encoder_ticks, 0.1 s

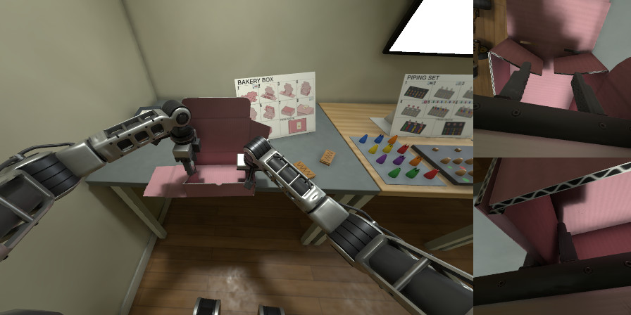R joints 40 3 -48 78 15 -84 42, 540 -9 822, 43 5 -90, -8 100 2, 17. L joints 61 37 -64 86 66 -95 -43, 499 205 876, 2 0 -100, 100 7 2, 60. Torso joints 422. Base. Camera 120 7 1298, 71 7 -70, 9 -100 0
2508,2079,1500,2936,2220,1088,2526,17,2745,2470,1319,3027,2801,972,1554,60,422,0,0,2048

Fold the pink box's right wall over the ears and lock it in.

2506,2083,1498,2930,2215,1086,2527,9,2775,2494,1339,3042,2833,922,1543,60,421,0,0,2048
